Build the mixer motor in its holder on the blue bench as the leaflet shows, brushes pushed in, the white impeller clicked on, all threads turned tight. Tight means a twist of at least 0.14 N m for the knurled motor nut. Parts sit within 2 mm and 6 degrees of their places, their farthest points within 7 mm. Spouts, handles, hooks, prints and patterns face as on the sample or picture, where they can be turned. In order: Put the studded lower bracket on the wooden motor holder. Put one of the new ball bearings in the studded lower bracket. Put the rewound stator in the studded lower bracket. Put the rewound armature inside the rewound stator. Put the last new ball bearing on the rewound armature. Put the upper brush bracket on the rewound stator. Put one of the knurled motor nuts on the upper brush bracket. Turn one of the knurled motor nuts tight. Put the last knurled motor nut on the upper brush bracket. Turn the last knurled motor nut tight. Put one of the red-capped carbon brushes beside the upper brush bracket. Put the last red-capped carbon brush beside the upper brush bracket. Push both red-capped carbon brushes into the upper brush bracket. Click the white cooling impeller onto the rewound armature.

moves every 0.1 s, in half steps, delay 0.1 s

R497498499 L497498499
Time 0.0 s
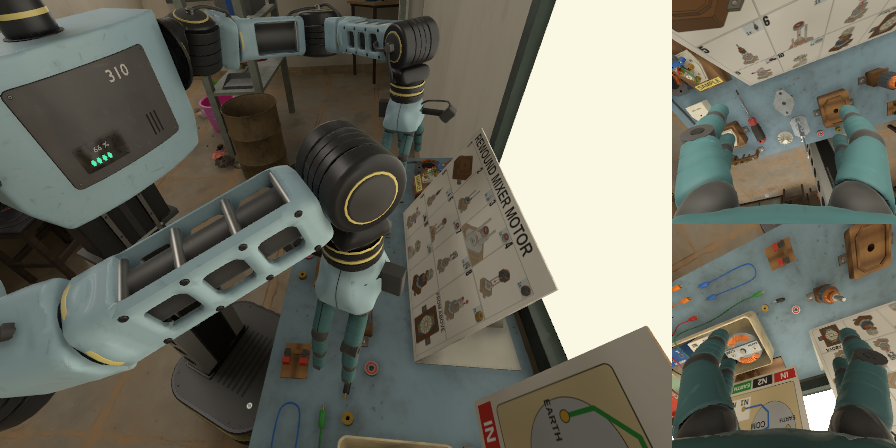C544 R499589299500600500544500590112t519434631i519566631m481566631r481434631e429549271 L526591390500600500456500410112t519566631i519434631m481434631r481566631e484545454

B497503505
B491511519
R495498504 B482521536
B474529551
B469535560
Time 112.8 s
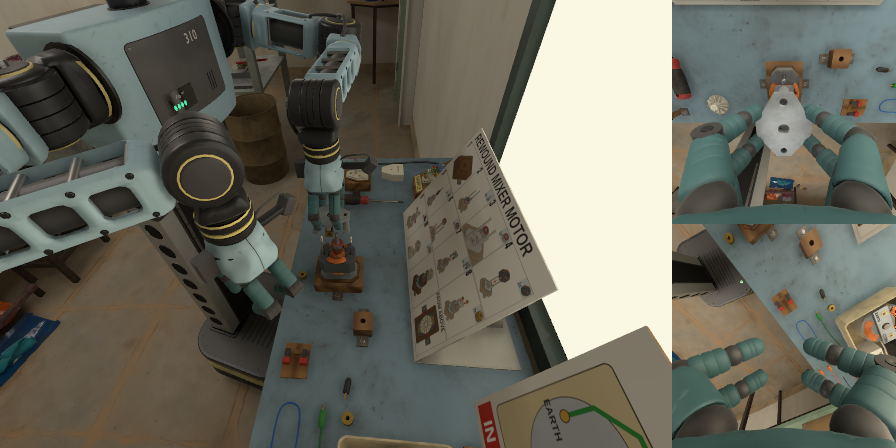C544 R466590310500600500577500436033t519475609i519525609m481525609r481476609e394537284 L488601361500600500490500401040t519527630i519472631m481471631r481529631e495546437

L510522502497500499500
L505520502
L501518502
L499512503
hold
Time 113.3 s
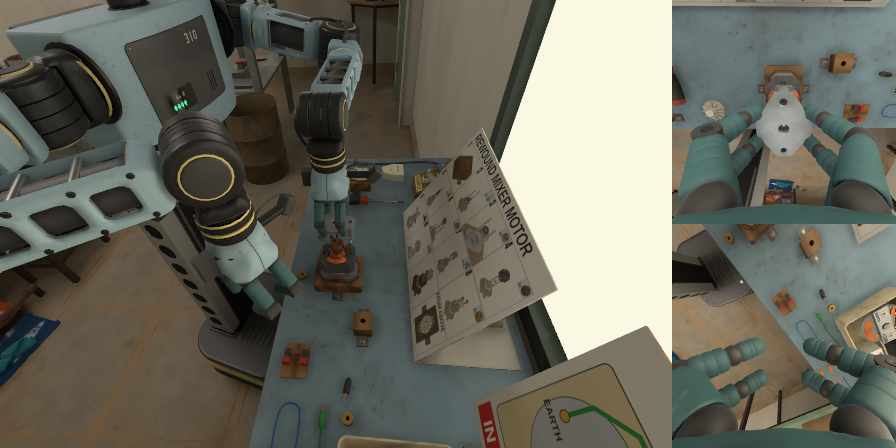C544 R466590310500600500577500436033t519475609i519525609m481525609r481476609e394537284 L490606361500600500490500401040t519527630i519472631m481471631r481529631e495548438

hold
hold
hold
hold
L499510503t499473490i501543477m501544476r501457478
L499522503500498500500
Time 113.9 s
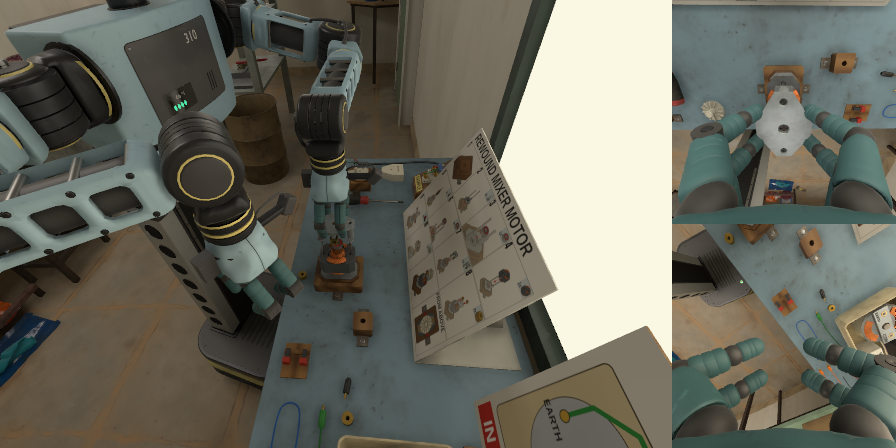C544 R466590310500600500577500436033t519475609i519525609m481525609r481476609e394537284 L490607361500600499490499401039t519527630i519472631m481471631r481529631e495549438

L501530502
L503530501
L503526501500500500500
L501522502
L501516502i501543477m501544477r501457478
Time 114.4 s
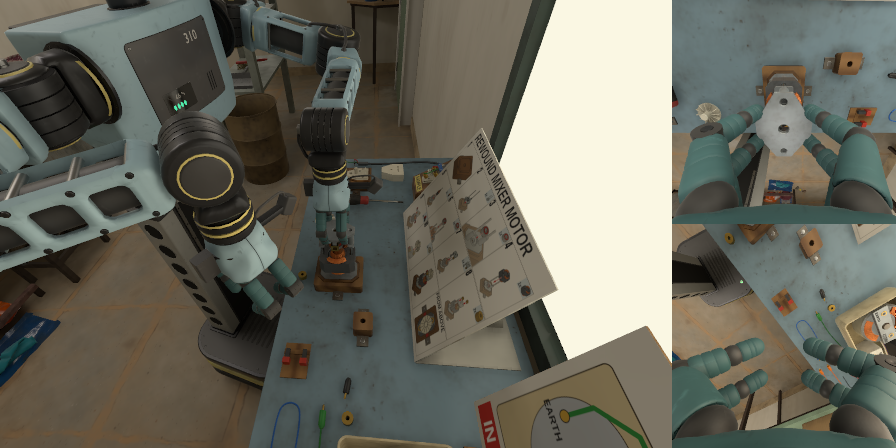C544 R465590310500600500577500436033t519475609i519525609m481525609r481476609e394537284 L490612361500600500490500400039t520527630i519472631m481471631r481529631e495551437

L501508502i501543477m501544476r501457478
Li501543477m501544476r501457478
Li501543477m501544476r501457478
Li501543477m501544476r501457478
Li501543477m501544476r501457478
L501500502i501543477m501544476r501457478
L501508502499500498500i501543477m501544476r501457478
L501516502i501543477m501544476r502457478
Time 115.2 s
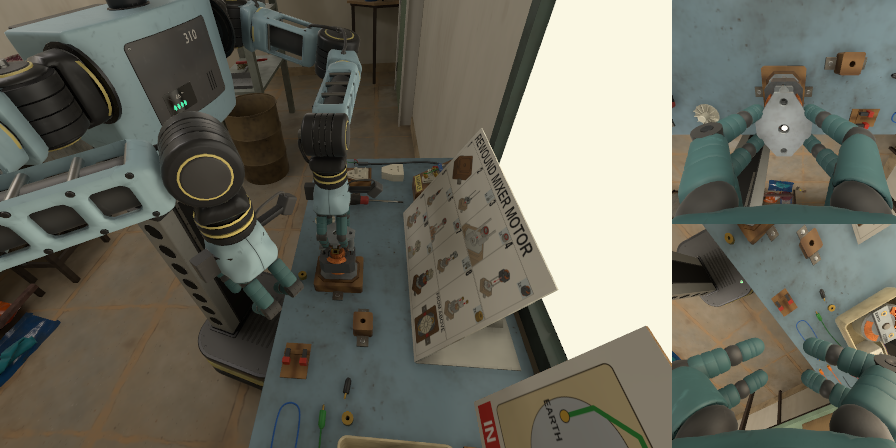C544 R466590310500600500577500436033t519475609i519525609m481525609r481476609e394537284 L490614361500600500490500400039t520527630i519472631m481471631r481529631e494552437

L501520502i502543477m501544476r502457478
L501520502i502543477m502544476r502457478
L501516502i502543477m502544476r502457478
L501514502i502543477m502544476r502457478
Li502543477m502544476r502457478
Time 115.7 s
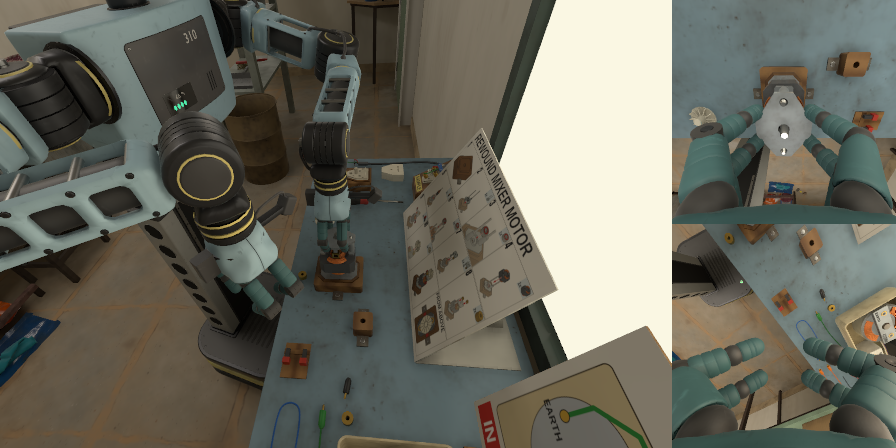C544 R466590310500600500577500436033t519475609i519525609m481525609r481476609e394537284 L490618361500600500490500400039t520527630i519472631m481471631r481529631e494553437

Li502543477m502544476r502457478
Li502543477m502544476r502457478
Li502543477m502544476r502457478
Li502543477m502544476r502457478
Li502543477m502544476r502457478
L501500502t499480494i502535485m502535485r502466486
Lt500493498i501513497m501513497r501488497
Lt500501500i500499500m500499500r500501500
Lt500503500i500497500m500497500r500503500
Lt500505500i500495500m500496500r500504500
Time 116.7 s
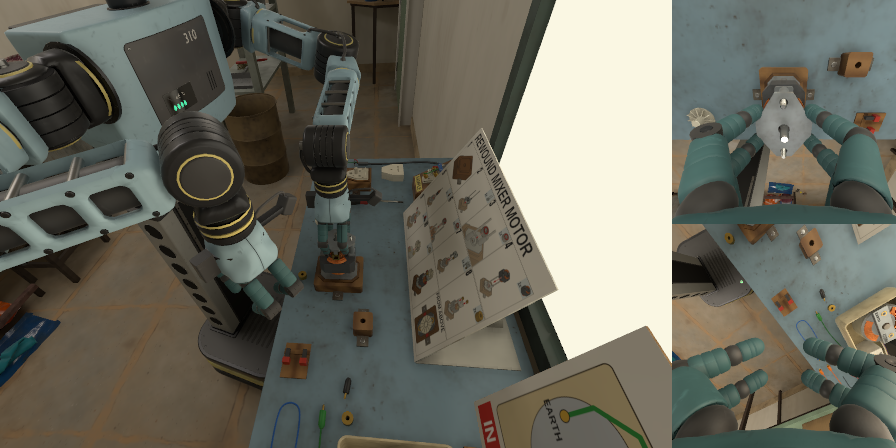C544 R466590310500600500577500436033t519475609i519525609m481525609r481476609e394537284 L490619361500600500490500400042t520529630i519470631m481470631r481530631e494554437

Lt499507500i500494500m500495500r500506500
Lt499506501m500495500r500506500
Lt499503501i500497500r500503500
L497496504m500499500
L497490504
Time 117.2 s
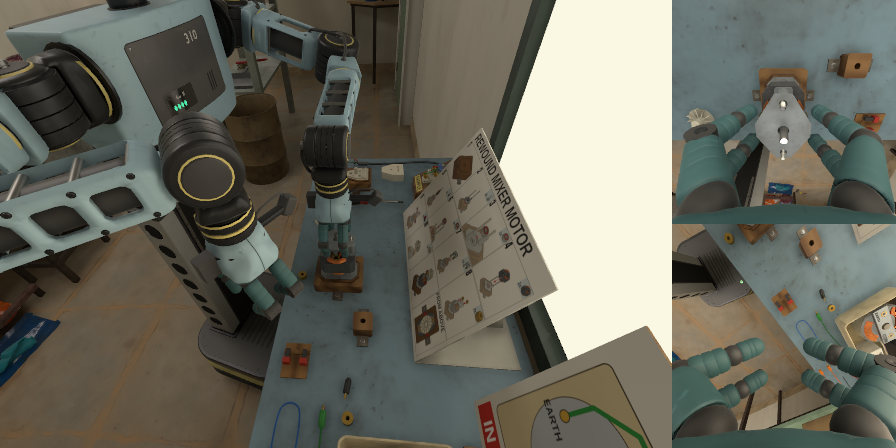C544 R466590310500600500577500436033t519475609i519525609m481525609r481476609e394537284 L491619361500600500490500400056t519536631i519464631m481463631r481537631e494554437

L497480504m500501500
L499474503
L499472503
L499480503
hold
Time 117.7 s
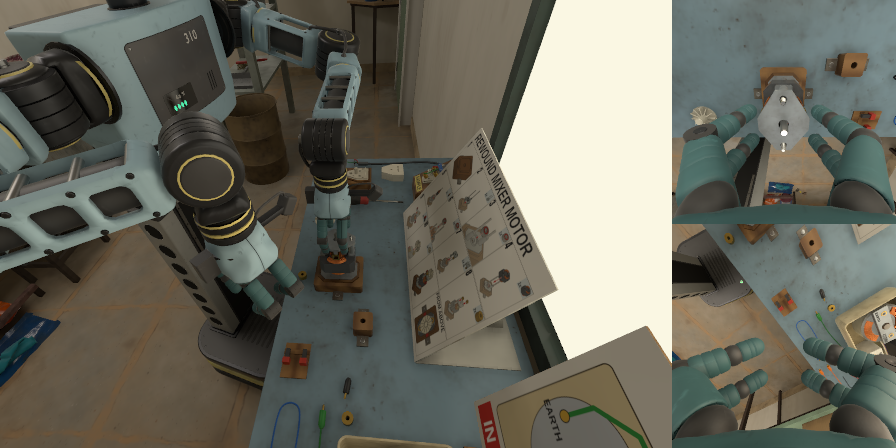C544 R466590310500600500577500436033t519475609i519525609m481525609r481476609e394537284 L490615361500600500490500400056t519536631i519464631m481463631r481537631e494553437

hold
hold
hold
Lt500488500i500512500m500512500r500488500
hold
Lt500488500i500512500m500512500r500488500
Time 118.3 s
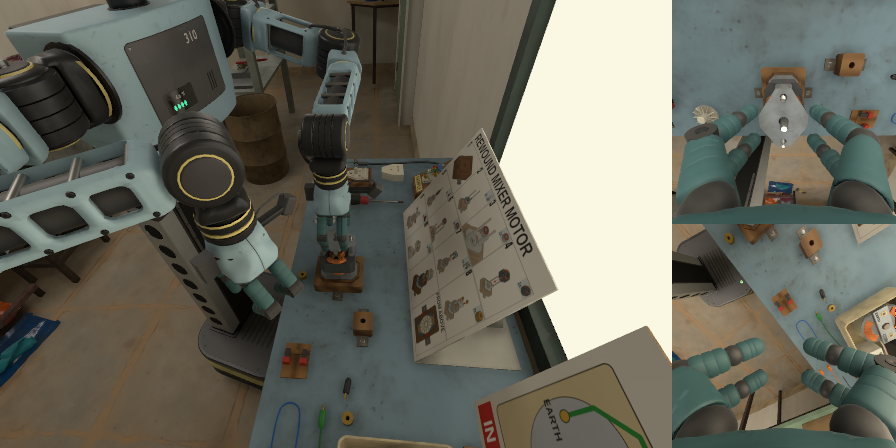C544 R466590310500600500577500436033t519475609i519525609m481525609r481476609e394537284 L490614361500600500490500400047t519531631i519468631m481468631r481532631e494552437

Lt500489500i500512500m500512500r500488500
Lt500495500i500505500m500505500r500493500
Lt500495500i500505500m500505500
Lt500499500i500501500
Lt500492498i500511497m500512497r500490497
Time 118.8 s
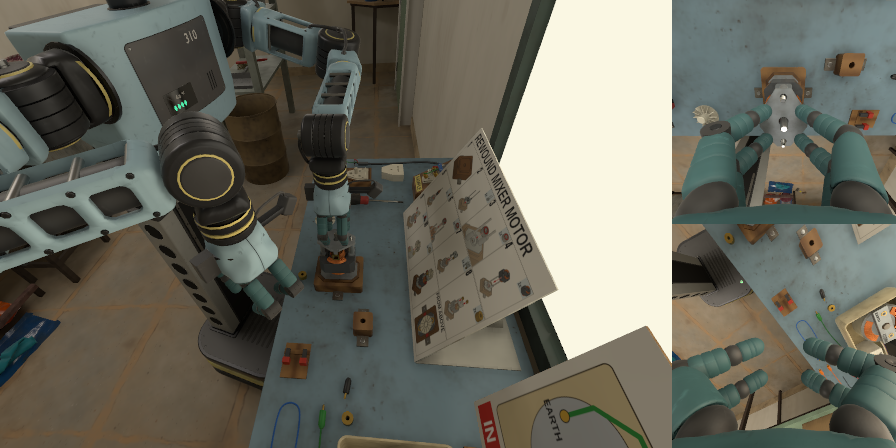C544 R466590310500600500577500436033t519475609i519525609m481525609r481476609e394537284 L490614361500600500490500400022t519519631i519480631m481480631r481520631e494552437

Lt500499500i500503500m500503500r500497500
Lt500492497i500511496m500511496r500489496
Lt500503501i500498501m500497501r500502501
hold
Li500495502
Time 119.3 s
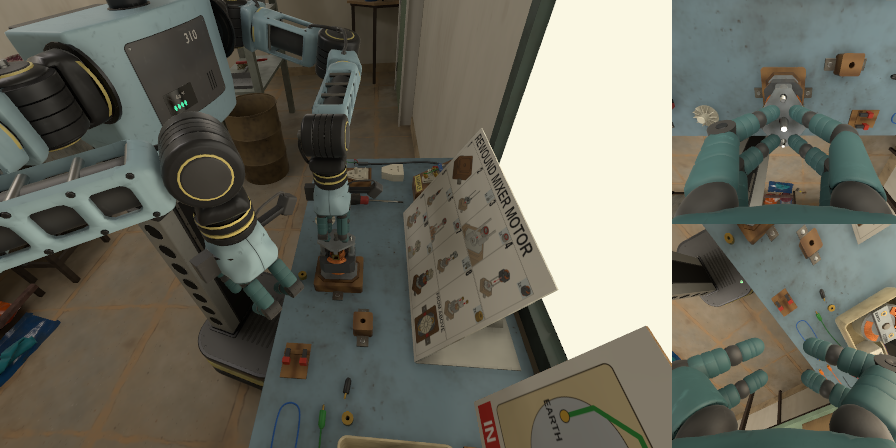C544 R466590310500600500577500436033t519475609i519525609m481525609r481476609e394537284 L490614361500600500490500400011t519514630i519487629m481487629r481513629e494552437

hold
hold
L497504504
L495512504
L496520506
L498522505
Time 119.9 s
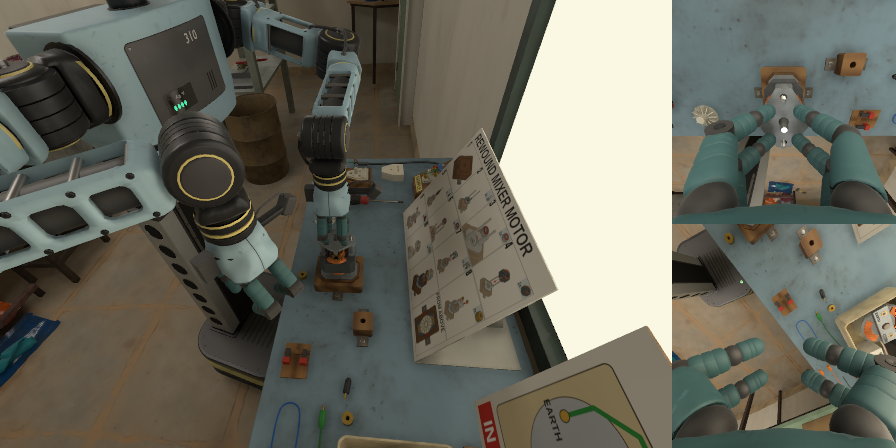C544 R466590310500600500577500436033t519475609i519525609m481525609r481476609e394537284 L490615361500600500490500400018t519517631i519483631m481483631r481517631e494552437

L498522505
L499522503
L499522503
L499522503
L500524504r500501501
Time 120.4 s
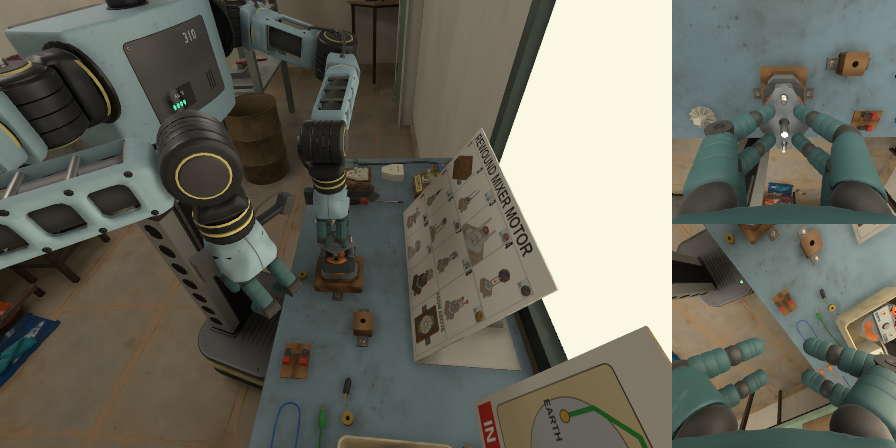C544 R465590310500600500577500436033t519475609i519525609m481525609r481476609e394536284 L490617361501600499490499400018t519517631i519483631m481483630r481517630e494553437

L500526504i500499501m500499501
Lt500498500i500503500m500503500r500497500
L500528504t500494498i500509497m500509497r500491497
Lt500490497i500515495m500514495r500485495
Lt500491497r500486495
Li500508497r500492497
Lt500500501i500500501m500501500r500500501
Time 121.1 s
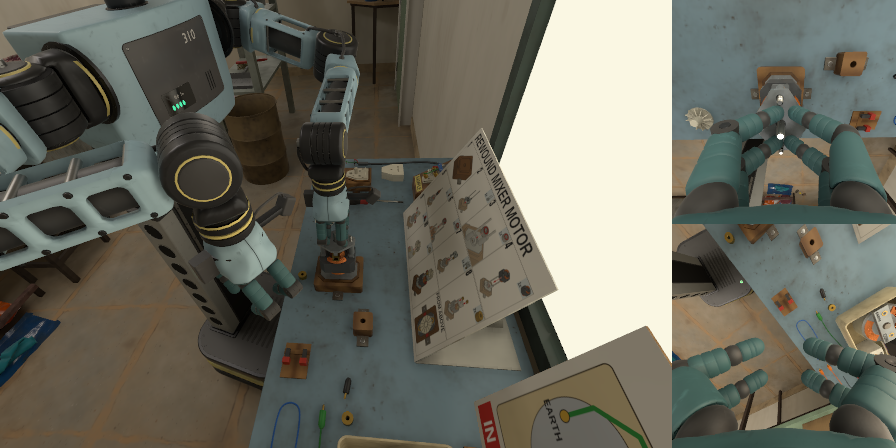C544 R465590309500600500577500436033t519475609i519525609m481525609r481476609e394537284 L490618360501600498490498401000t519510627i519494627m481493627r481506627e494554437

Lt500502502i500496502m500498502r500503502
Lt500503503i500494503m500496503r500504503
Lt500504503i500493503m500495503r500505503
Lt500504503i500493503m500494503r500506503
Li500493503m500493503r500506503
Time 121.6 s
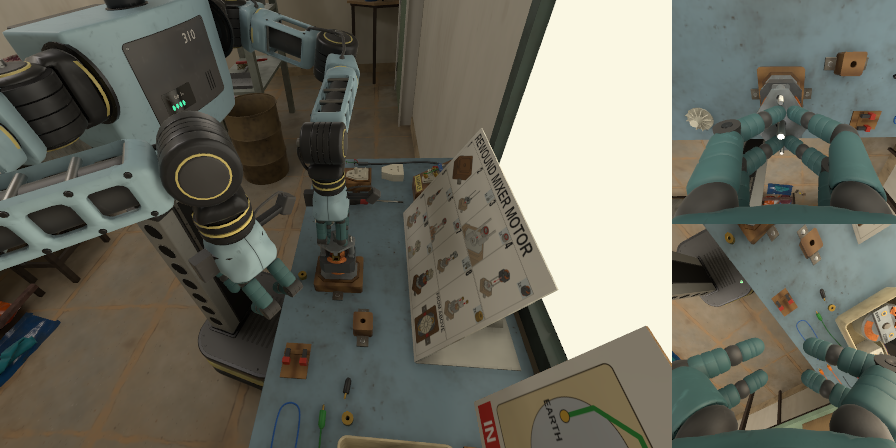C544 R465590310500600500577500436033t519475609i519525609m481525609r481476609e394537284 L490617360501600498490498401002t519511628i519493628m481493627r481508628e494554438

L502524508t500505503i500492503r500507503
L501526506m500493503
L501528506m500493503
Lr500507503
Lm500492503
Li500492503
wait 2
L502492504t500505502r500508503
L501480506t500507502i500490503m500490503r500510503
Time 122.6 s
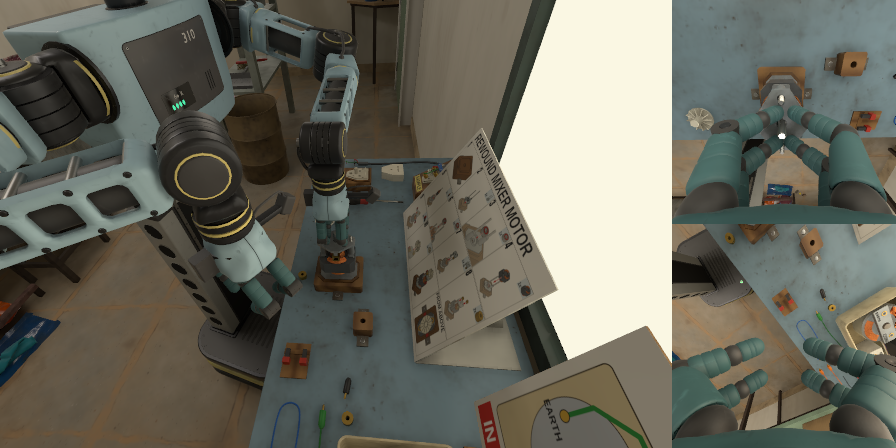C544 R465590310500600500577500436033t519475609i519525609m481525609r481476609e394537284 L490617360501600498490498401003t519511628i519492628m481492628r481508628e494554437

L501462506t500509502i500489503m500489503r500511503
L498446505i500492501m500492501r500508501
L494452505m500495501
R494498505500500500500
R497498504 L497488504
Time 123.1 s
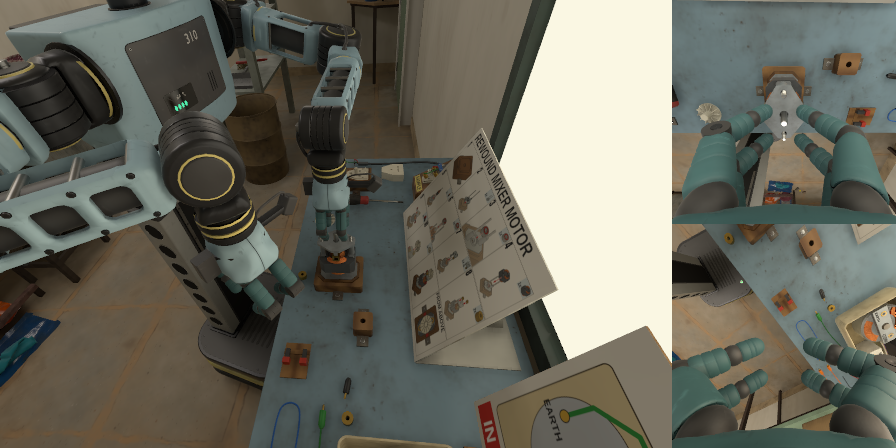C544 R466590310500600500577500436033t519475609i519525609m481525609r481476609e394537284 L490610361500600500490500400024t519520631i519480631m481480631r481520631e495551438

hold
R501500502
hold
R499502503500504500500m500499500 L498496505
R504512498500518500500t500503499i500495498m500495498r500505498 L501484517
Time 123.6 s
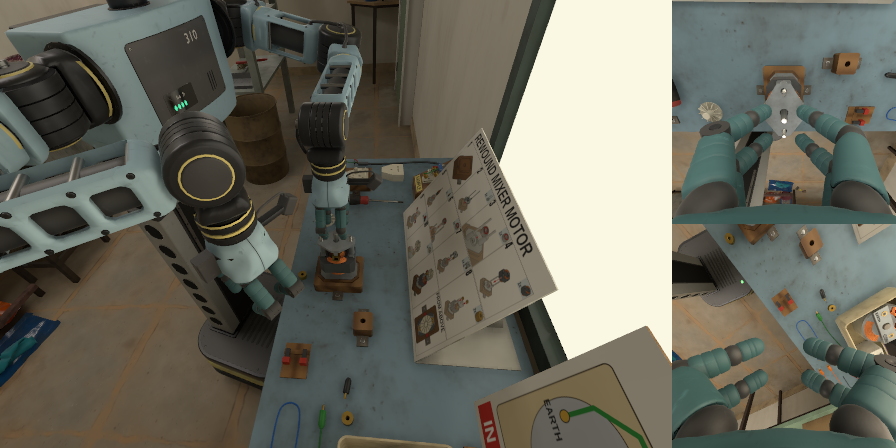C544 R466590310500600500577501436033t519475609i519525609m481525609r481476609e394537284 L490610361500600500490500400025t519521631i519479631m481479631r481521631e495550438

R513528494500536500500t500501500i500499500m500499500r500501500 L507472534
R524548486500562500500t500505498i500493497m500493497r500507497 L517466558
R533566480500582500500t500501500i500500501m500500501r500499501 L522466578
R537576476497596499500 L524470593
R539582475497604499500 L525474599
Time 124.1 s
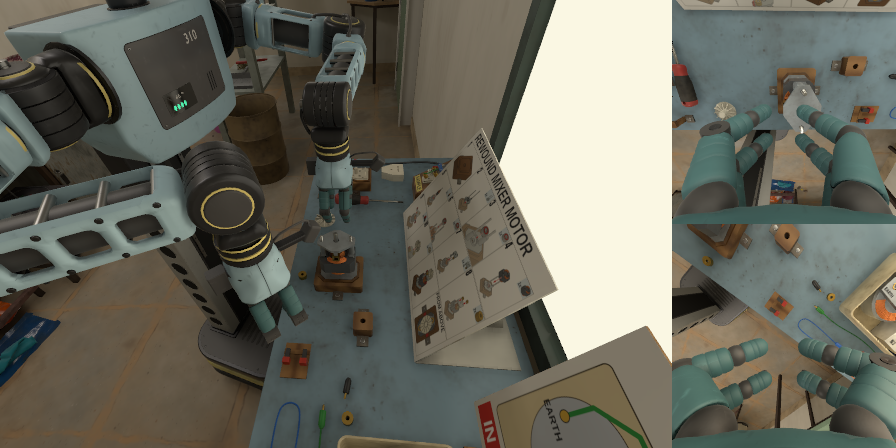C544 R470598307499600501550501414025t519479608i519520608m481521608r481480608e396538284 L493604370500600499490499400025t519521631i519479631m481479631r481521631e498548445

R539584475497608499500 L527476603
R540586472499608498500t500499500 L527478604
R540586472499608498500e542524509 L527478604
R540586472497608499500 L527478604
R541586474497608499500 L527478603
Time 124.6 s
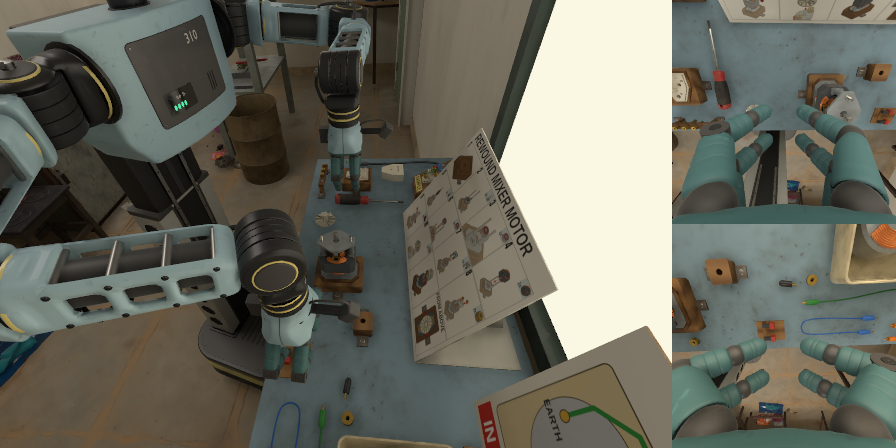C544 R478615301499600501480501402028t519477609i519522609m481522609r481477609e404543285 L498600389501600499490499400025t519521631i519479631m481479631r481521631e501546465

R541586474497610499500 L527478604
R541584474497610499500 L527478603
R540584472497608499500 L527478604503500501500
R540584472496608497500 L527480603
R540582472496604497500 L527480603
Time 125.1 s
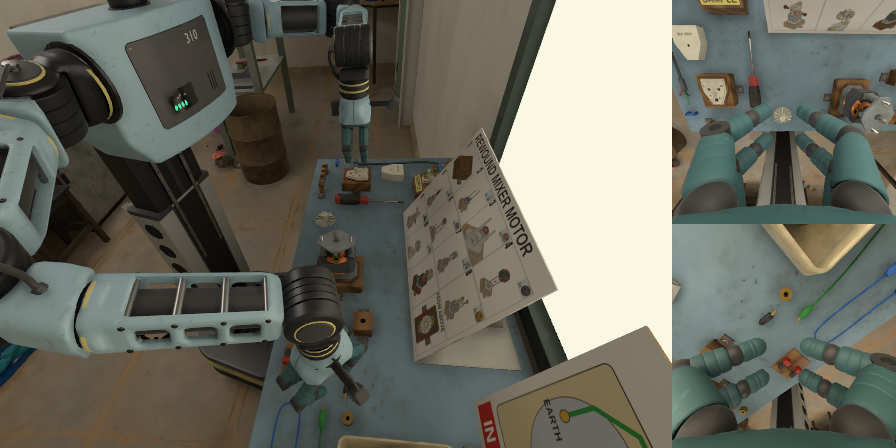C544 R487633295499600501415499448028t519477609i519522609m481522609r481477609e416552289 L504595411500600499490499400025t519521631i519479631m481479631r481521631e496543488

R534570477497590499500 L527478603
R527556483499572498500 L526478601
R517534490499546498500 L521480592
L519484577
R502506499499510498500 L511488552
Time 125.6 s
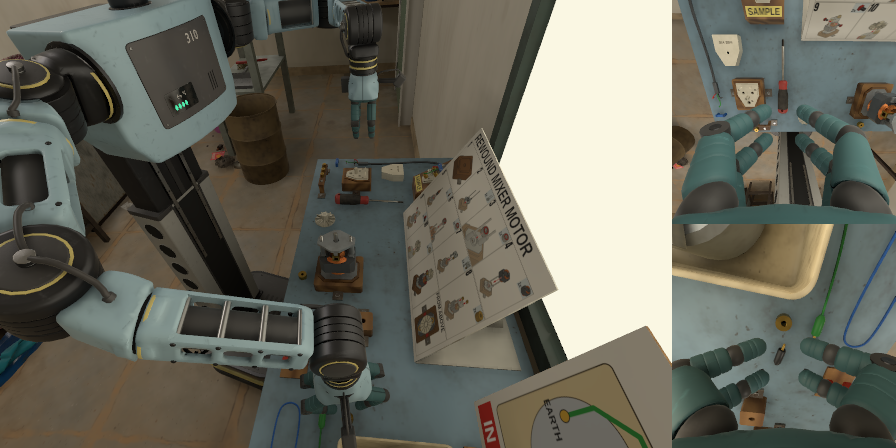C544 R492643292499600501401499490028t519477609i519522609m481522609r481477609e422557294 L509591429500600500490500400025t519521631i519479631m481479631r481521631e490541502

hold
hold
R497500499
hold
hold
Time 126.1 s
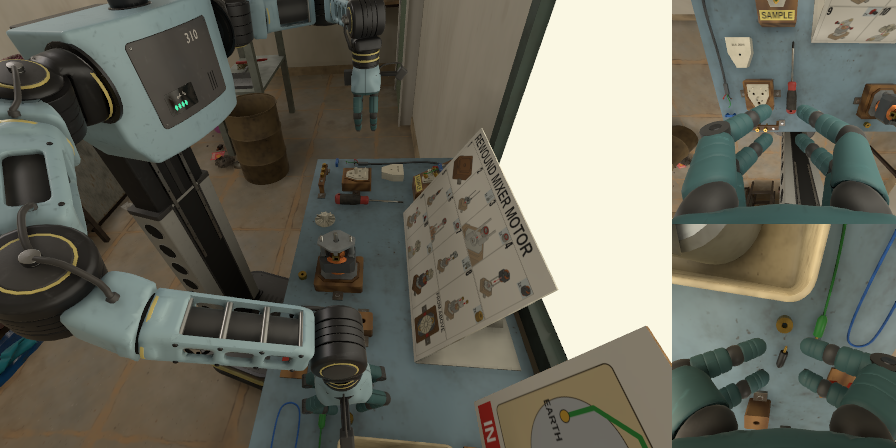C544 R493644291500600501400500493028t519477609i519522609m481522609r481477609e423558294 L511590433500600500490500400025t519521631i519479631m481479631r481521631e486540506

hold
hold
hold
L497500499
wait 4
R498504501
R499508498
R499512498
